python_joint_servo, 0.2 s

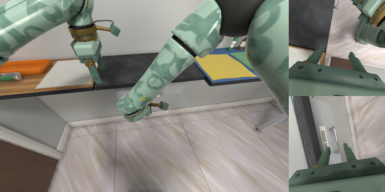R joints 138 -7 -136 112 -136 88 13, 553 -78 804, 66 -36 -66, -71 -2 -70, 42. L joints 114 23 -75 85 147 -138 26, 577 109 954, 0 0 -100, -100 -1 0, 80. Torso joints 158. Base. Head -8 48. Camera 232 -11 1186, 66 -9 -74, -14 -99 0
right.servo_j([2.409, -0.124, -2.378, 1.963, -2.366, 1.532, 0.229])
right.gripper.move(0.042)
left.servo_j([1.991, 0.402, -1.307, 1.476, 2.558, -2.414, 0.456])
left.gripper.move(0.080)
torso.move(0.158)
base.move(0.000, 0.000, 0.000)
head.move(-0.141, 0.838)

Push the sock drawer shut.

right.servo_j([2.415, -0.124, -2.372, 1.966, -2.359, 1.536, 0.225])
right.gripper.move(0.045)
